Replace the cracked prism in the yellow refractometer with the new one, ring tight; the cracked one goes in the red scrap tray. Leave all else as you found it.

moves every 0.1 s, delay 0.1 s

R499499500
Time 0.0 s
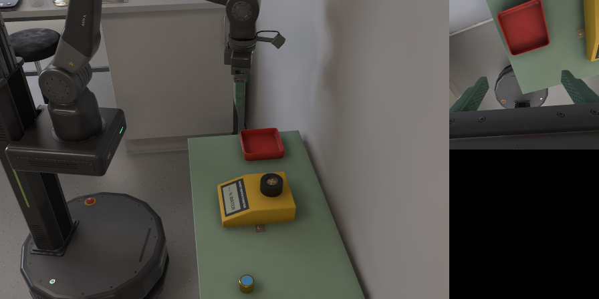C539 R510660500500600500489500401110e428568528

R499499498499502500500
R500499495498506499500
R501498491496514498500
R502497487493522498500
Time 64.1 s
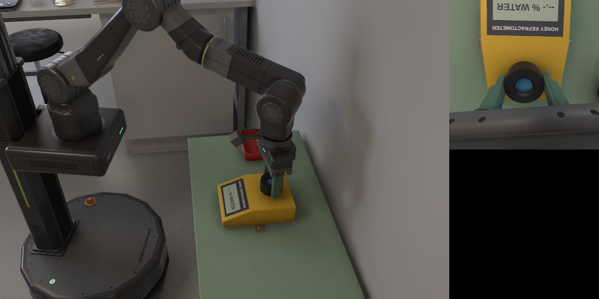C539 R527689442500600500478500598052e458598496

hold
R499498501500492500500
R499498501500479500500
R499498501500464500500
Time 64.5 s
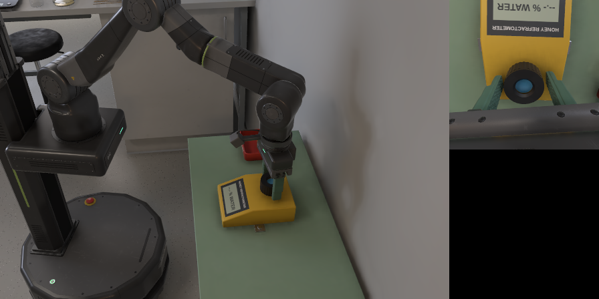C539 R526689442500600500474500597064e458598496

R499499501500451500500
R499499501500443500500
R499499501500441500500
R499499501500441500500
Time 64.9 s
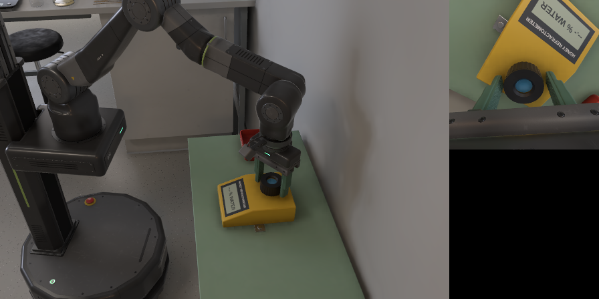C539 R526689442500600500420500560064e458598496

R499499501500440500500
R500499501500440500500
R500499501501440500500
R499499501501440500500
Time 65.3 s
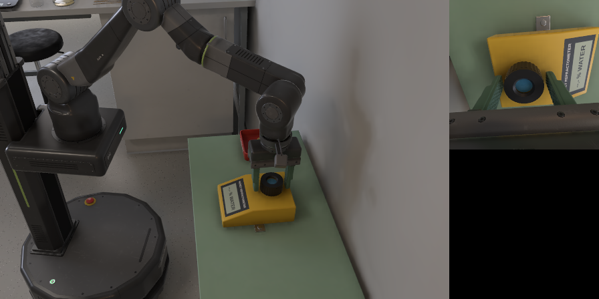C539 R526689442500600500403500477064e458598496

R499499500500440500500
R499499501500440500500
R499499501500440500500
R499499501500441499500
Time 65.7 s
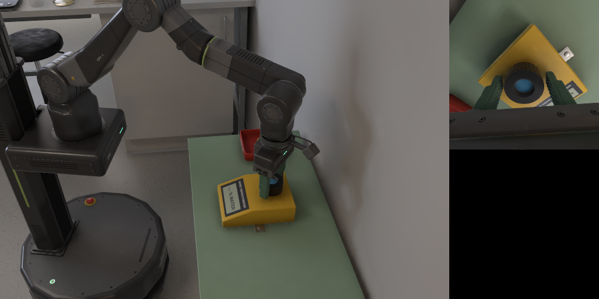C539 R526689442500600500456500410064e458598496

R499499501500441499500
R499499501500440500500
R499499501500440500500
R499499501500440500500
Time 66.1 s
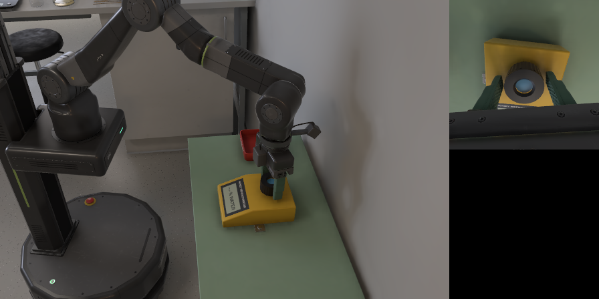C539 R526689442500600500541500409064e458598496

R499499501500440499500
R500499501500440499500
R499499501499440500500
R499499501499446500500
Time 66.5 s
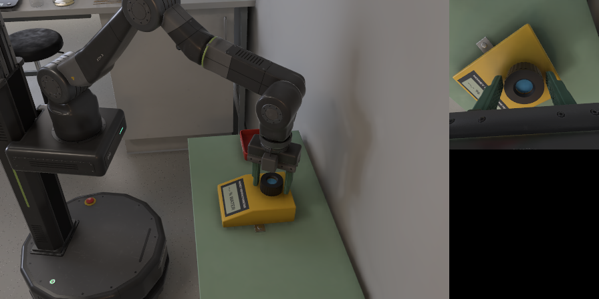C539 R526689442500600501596500474064e458598496

R499499501500457500500
R499499500500472500500
R499499501500487500500
hold
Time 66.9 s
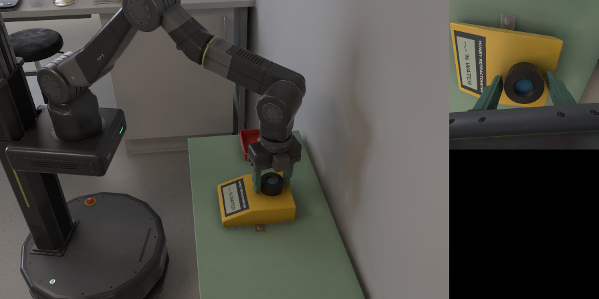C539 R526689442500600500593500536064e458598496

hold
hold
R499499501500500500478
hold
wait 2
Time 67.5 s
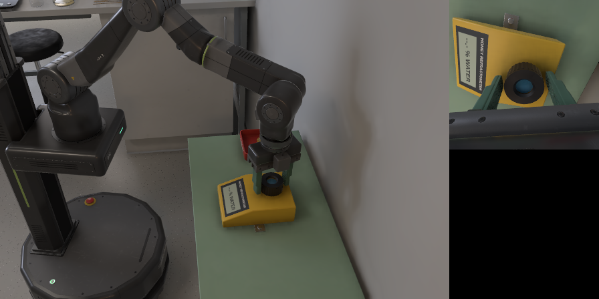C539 R526689442500600500592500539064e458598496

hold
hold
R500499500500508500500
R500499500500520500500
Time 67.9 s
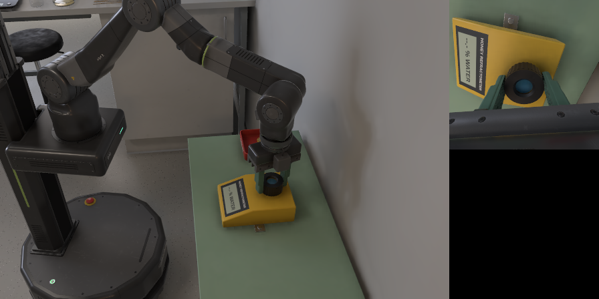C539 R526689442500600500592500538053e458598496

R500499500500535499500
R499499500500549500500
R499499500500558500500
R499499500499560500500
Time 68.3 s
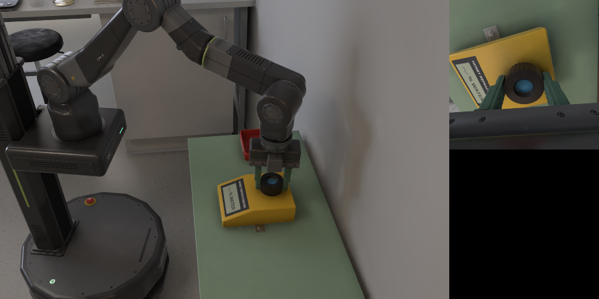C539 R526689442500600500598500482053e458598496

R499499500499560500500
R499499500500560500500
R499499500500560500500
R499499500499560500500
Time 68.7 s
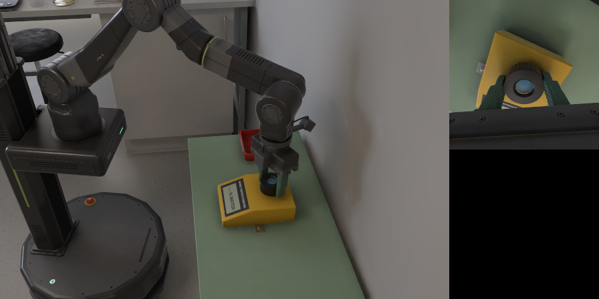C539 R526689442500600500548500412053e458598496

R499499501500560501500
R499499501500560501500
R499499501500559501500
R499499501500559501500
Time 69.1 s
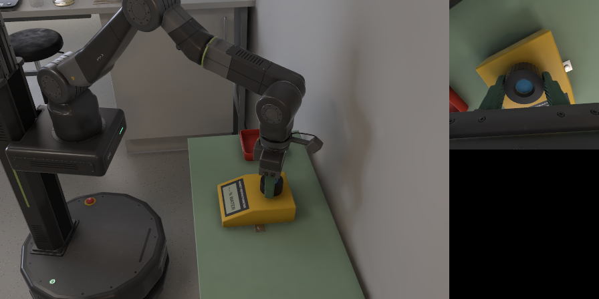C539 R527689442500600500463500407053e458598496

R499499501500560501500
R499499501500560501500
R499499501500560500500
R499499501500560501500
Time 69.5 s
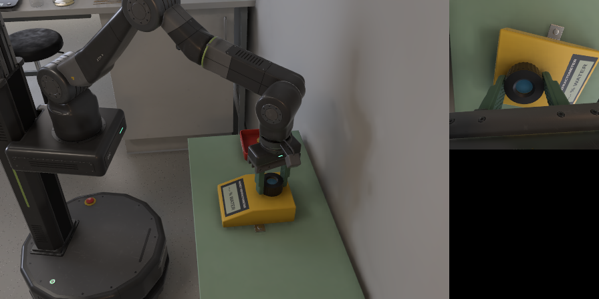C539 R526689442500600500405500469053e458598496

R499499501500560501500
R499499501500560501500
R499499501500560501500
R499499501500560501500
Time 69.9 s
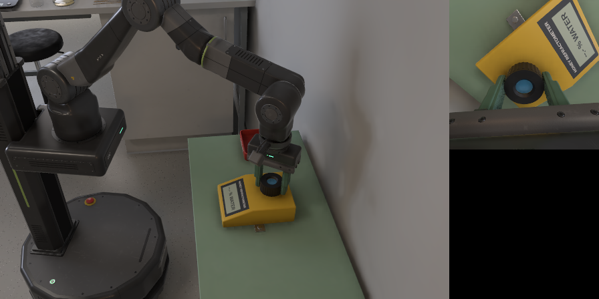C539 R526689442500600500416501554053e458598496

R499499501500554500500
R500499501500543500500
R500498501500528500500
R500498501500513500500
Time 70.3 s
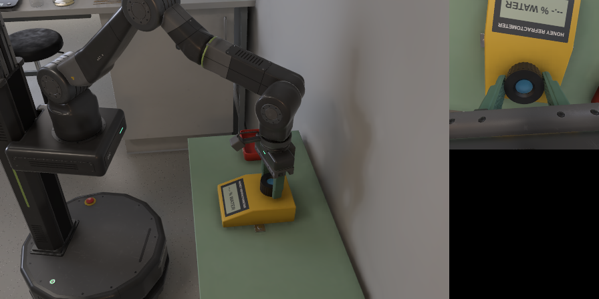C539 R526690442500600500472501596053e458598496

hold
hold
R500498501500500500511
hold
hold
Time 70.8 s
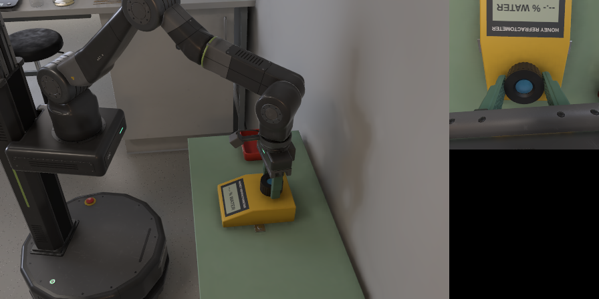C539 R526690442500600500478500598053e458598496

hold
R499499501501497500500
R499499501500486500500
R499499501500472500500
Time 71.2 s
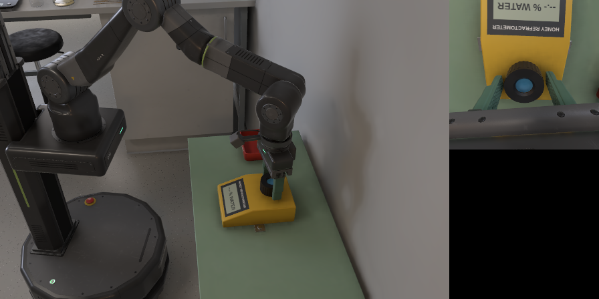C539 R527689442500600500475500597064e458598496

R499499501500457500500
R499499501500447500500
R499499501500442500500
R499499501500440500500
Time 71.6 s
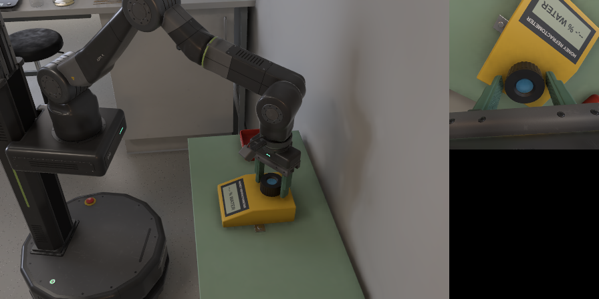C539 R527689442500600500421500561064e458598496

R499499501500440500500
R499499501500440500500
R499499501500440500500
R499499501500440500500
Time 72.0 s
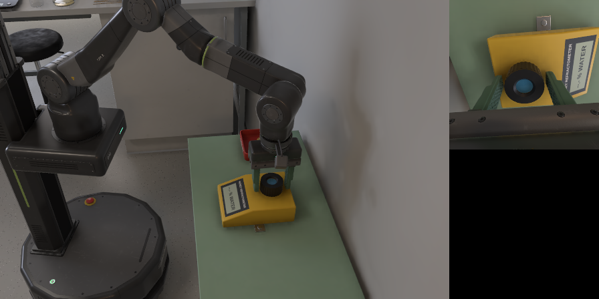C539 R526689442500600500403500477064e458598496

R499499501500440500500
R499499501500440500500
R499499501500441500500
R499499501500441500500
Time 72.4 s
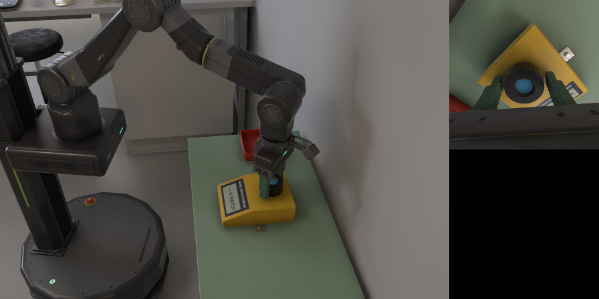C539 R526689442500600500456500410064e458598496

R499499501500440500500
R499499501500440500500
R499499501500440500500
R499499501500440499500
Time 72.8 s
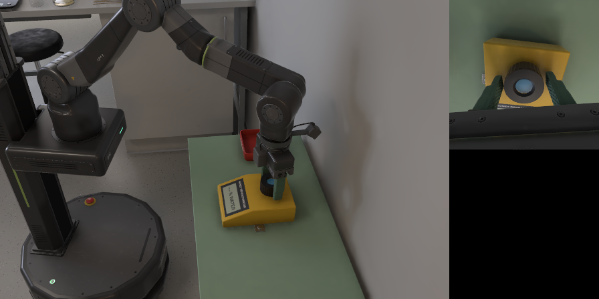C539 R526689442500600500541500409064e458598496

R499499501500440499500
R499499501500440500500
R500499501500440500500
R500499501500442500500
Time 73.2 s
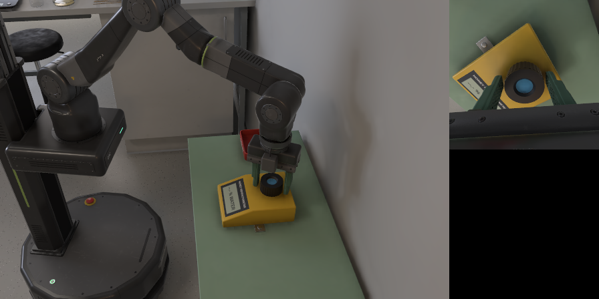C539 R526689442500600500596500474064e458598496

R499499501500452500500
R499499501500464500500
R499499501500480500500
R499499501500493499500
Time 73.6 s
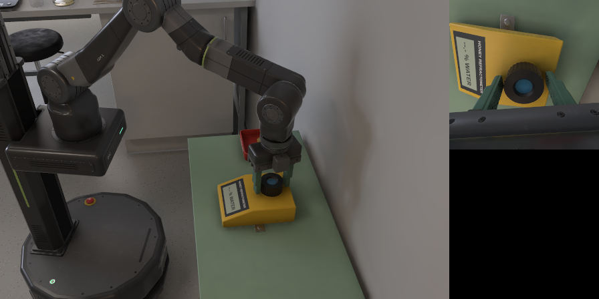C539 R526689442500600500593500536064e458598496

hold
R499498500500500500500
hold
hold
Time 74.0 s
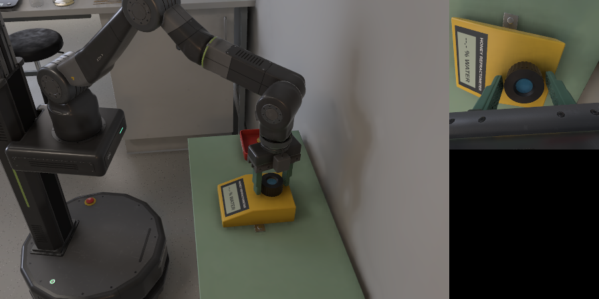C539 R526689442500600500592500539064e458598496

R499499501500500500478
hold
hold
hold
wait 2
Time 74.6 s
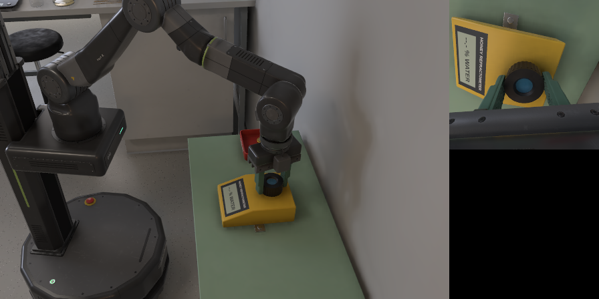C539 R526689442500600501592500539053e458598496

R499499501499502500500
R499499501499513500500
R499499501500526500500
R499499502500541500500
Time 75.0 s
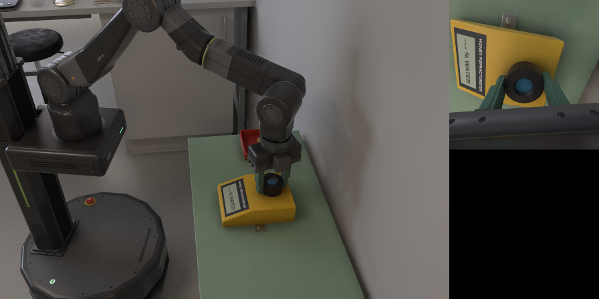C539 R526689442500600500595500532052e458598496

R499499502500551500500
R499499502500555500500
R499499501500556500500
R499499501500557500500
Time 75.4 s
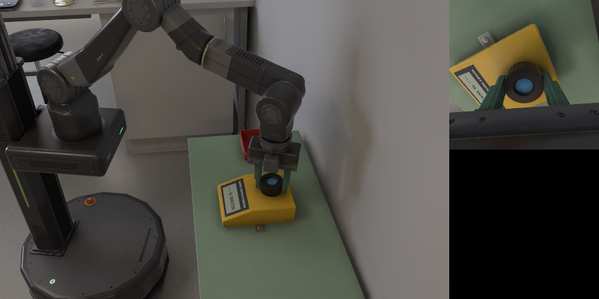C539 R526689442500600500593500464052e458598496

R500499501500557500500
R500499501500557501500
R500499501500557501500
R500499501500557501500
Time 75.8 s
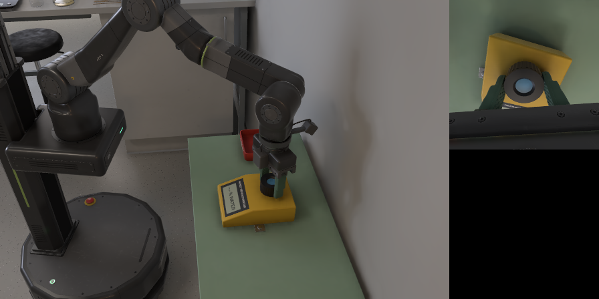C539 R526689442500600500536500407052e458598496

R500499501500557500500
R500499501500557500500
R500499501500557500500
R500499501500556500500
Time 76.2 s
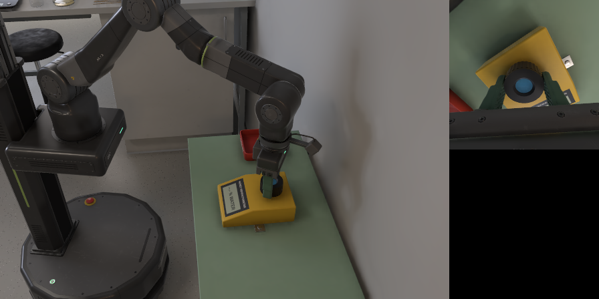C539 R526690442500600500455500411052e458598496

R500499501500556500500
R500499500500557500500
R500499500500557500500
R499499500500557500500
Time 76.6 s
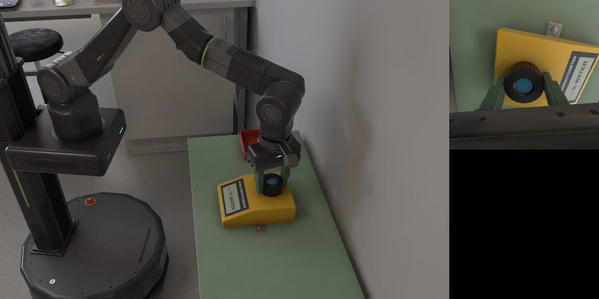C539 R526690442500600500404500473052e458598496

R499499500500556500500
R499499500500548500500
R499499501500539500500
R499499501500531500500
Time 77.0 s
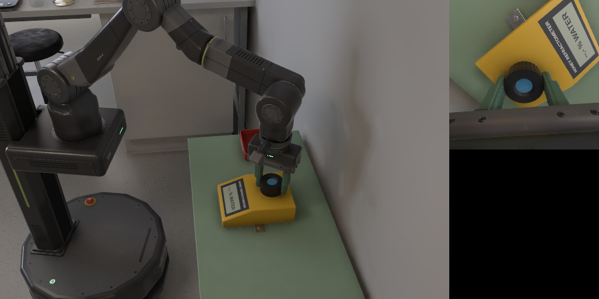C539 R526690442500600500413500549052e458598496

R499499501500525500500
R499499501500521500500
R499499500500520500500
R499499500500519500500
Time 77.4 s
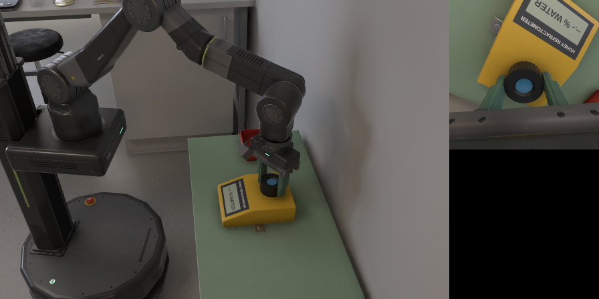C539 R527690442500600500436500577053e458598496

R499499501500517500500
R499499501500511500500
R499499501500506500500
hold
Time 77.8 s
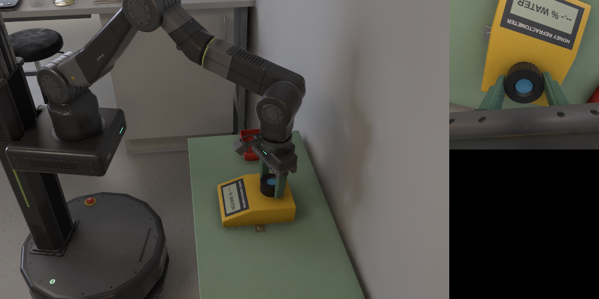C539 R526690442500600500453500588053e458598496

hold
R499499501500501500527
hold
hold
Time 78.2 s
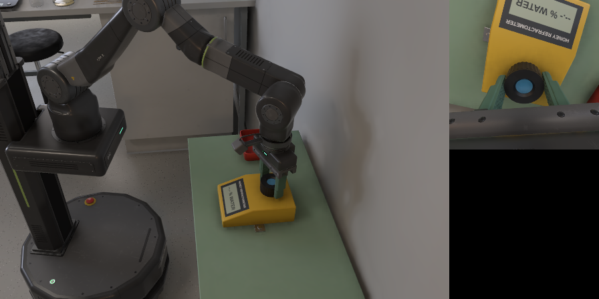C539 R526690442500600500454500589055e458598496

hold
R500498501
R500491501
R499482501
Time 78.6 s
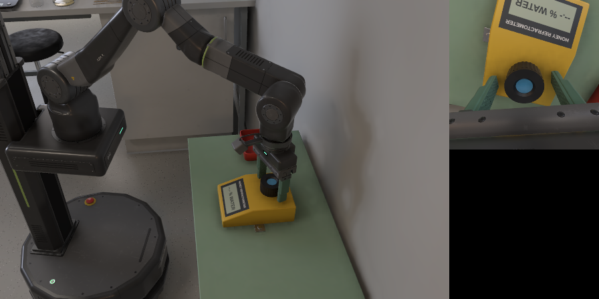C539 R526689442500600500454500589080e458598496

R498470501
R497462502
R492456505
R487457509
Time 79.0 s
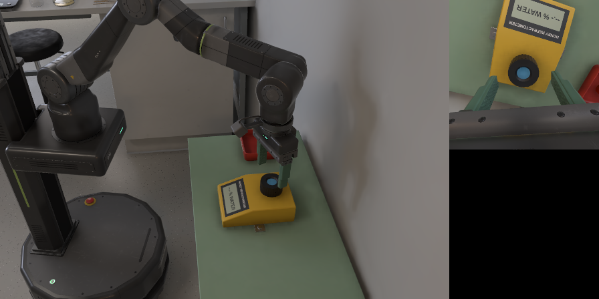C539 R526676442500600500454500589080e455594497

R481462512
R478470513
R481479511
R486487509
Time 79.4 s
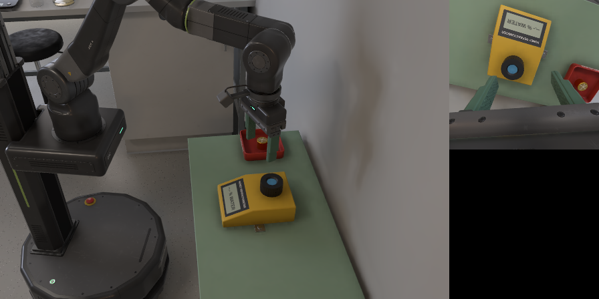C539 R518662447500600500454500589080e447585502

hold
R497498502
hold
hold
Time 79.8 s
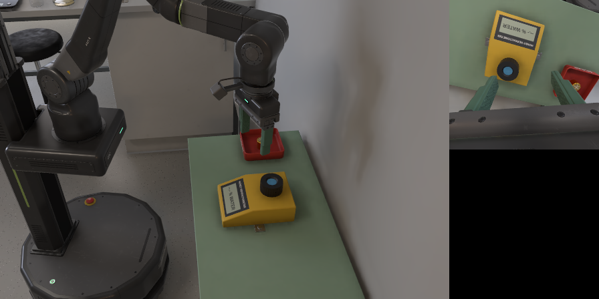C539 R516660449500600500454500589080e443582504

hold
hold
hold
hold
